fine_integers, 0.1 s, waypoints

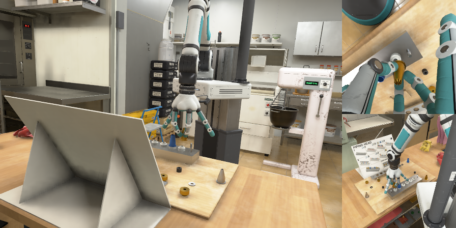R 349 333 119, 0 1 -100, 81 58 1, 16, tips 0 -16 147, 100 -32 140, 9 12 146, -9 13 147, -100 -32 140. Base. Camera 830 1071 361, -48 -85 -19, -87 48 6
34862,33334,11880,-14310,-27949,-130,1587,0,-1647,14686,9971,-3220,14016,919,1221,14626,-938,1304,14731,-9978,-3236,14013,0,0,0

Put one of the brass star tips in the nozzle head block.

35021,32575,9979,-14705,-27818,-23,138,0,-747,14285,9957,-3212,14068,519,821,14326,-438,504,14331,-9978,-3232,14033,69,32,-4
